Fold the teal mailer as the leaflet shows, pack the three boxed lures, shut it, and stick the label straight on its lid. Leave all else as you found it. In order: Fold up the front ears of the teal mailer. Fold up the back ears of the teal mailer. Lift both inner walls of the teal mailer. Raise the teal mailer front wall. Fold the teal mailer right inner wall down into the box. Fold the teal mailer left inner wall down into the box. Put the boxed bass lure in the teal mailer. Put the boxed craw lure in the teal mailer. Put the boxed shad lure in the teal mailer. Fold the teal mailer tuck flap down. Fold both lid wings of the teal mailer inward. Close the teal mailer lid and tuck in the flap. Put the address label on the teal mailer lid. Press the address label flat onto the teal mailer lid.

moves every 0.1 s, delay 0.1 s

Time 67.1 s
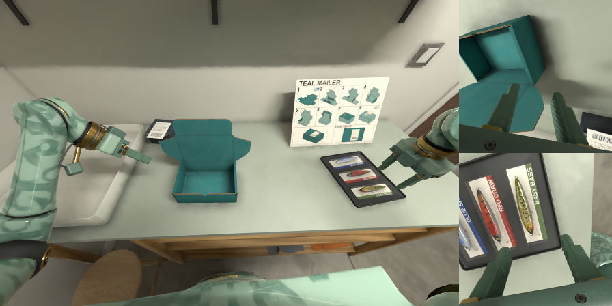C549 R631608319500600500515500401062e630572249 L432594327548585520420534549040e394591259 E494549

hold
R502506500500500500493
R505514502
R508521503
R510526503
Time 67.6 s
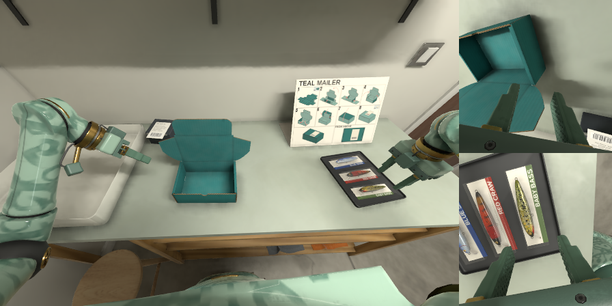C549 R633612320500600500515500401055e628576250 L432594327549585520420534549040e394591259 E494549

R510529503e482526506
R510530503
R509530503
R507529502
R503524501
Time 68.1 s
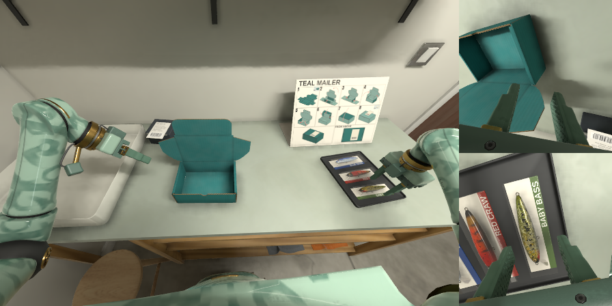C549 R638628321499600499515500401055e619588253 L432594327549585520420534549040e394591259 E494549

R501517501501500499500
R500509500
hold
hold
R500499500500500500488
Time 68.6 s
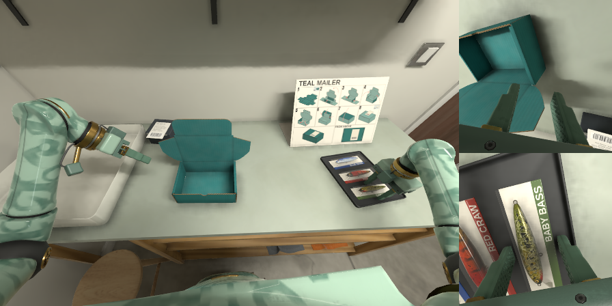C549 R638634322500600500515500401055e617590253 L432594327549585520420534549040e394591259 E494549

hold
hold
hold
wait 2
R499490499
R496479500e506494500
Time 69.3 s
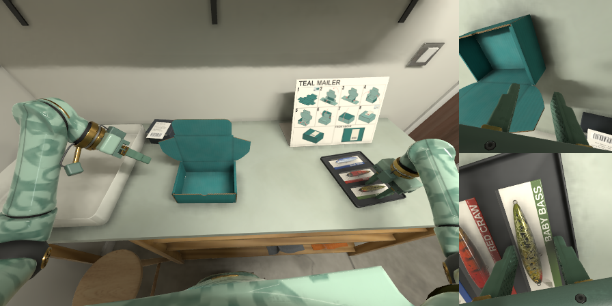C549 R638633322500600500515500401046e618590253 L432594327549585520420534549040e394591259 E494549

R486467501500501500500
R476459503
R463459505500501500500
R453464506500502501500
R446472506e512474512
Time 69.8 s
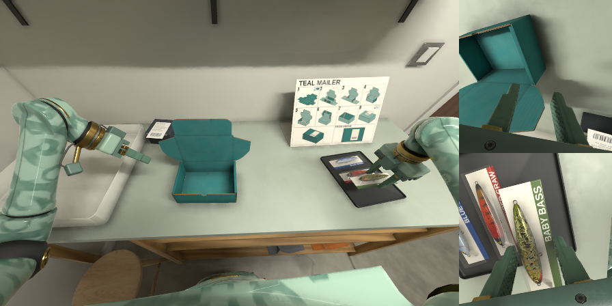C549 R623613324501600501513501401046e626577254 L432593327548585520420534549040e394591259 E494549

R443479507499501501500e505481519
R440488508499502501500e499489524
R438495508500502501500e492498528
R437499508e485504531
R436499508500501501500e480506534
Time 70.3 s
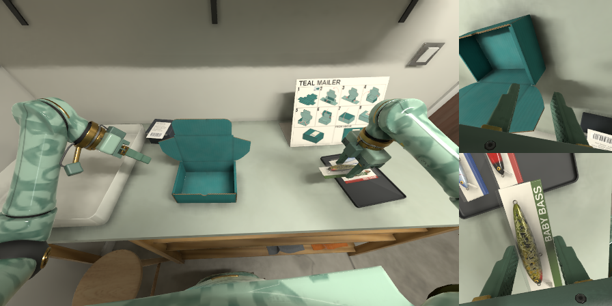C549 R591608328501600500510500401046e624573267 L433594327548585520420534549040e394591259 E494549

R435499506500502501500e477507535
R435499504e474506535
R435499502500501501500e474500536
R435499500500502501500e472497536
R436499498e467500534
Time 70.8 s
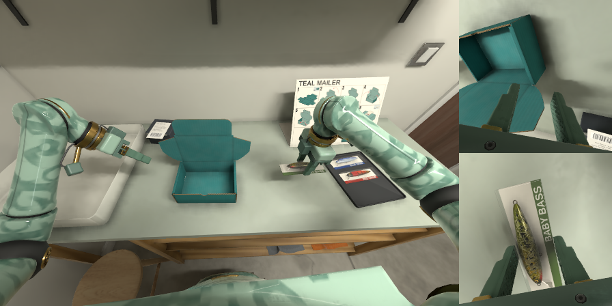C549 R557608329501600500507500400046e611574286 L432594327548585520420534549040e394591259 E494549

R436498496501501501500e462501532
R436498492500501501500e459500530
R436497490500502501500e456498528
R437496489e453497526
R437496489500501500500e450497523
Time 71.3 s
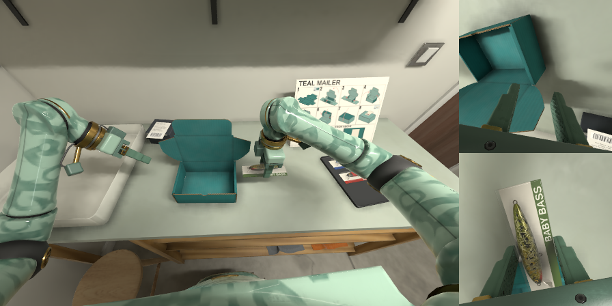C549 R523607326500600500504500400046e588573302 L432594327548585520420534549040e395591259 E494549

R437497492500501500500e446497519
R437498496501502501500e444498513
R438500500e442500507
R440504502500501501500e442503501
R450517502500501501500e450514491
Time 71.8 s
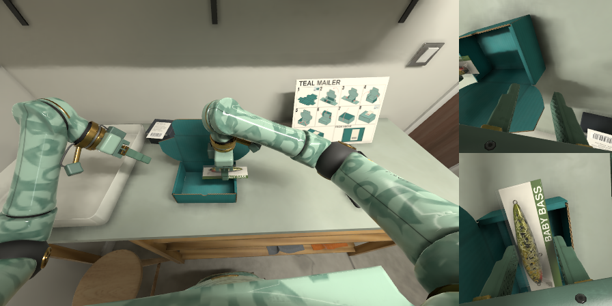C549 R490607324501600500502500400046e557572308 L433594327548585520420534549040e394591259 E494549

R463532502
R479545501
R491551501
R498544500
R500530500
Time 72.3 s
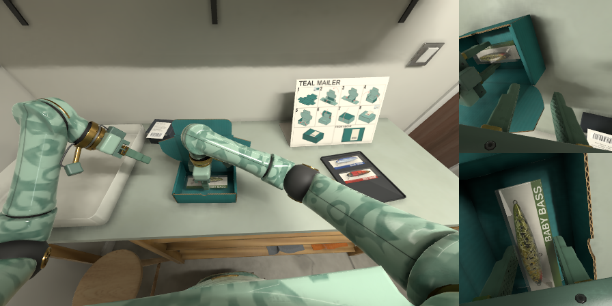C549 R479629325501600500501500400046e545586298 L433594327548585520420534549040e395591259 E494549

R500519500
R500512500
R501507499
hold
R500500499500500500497
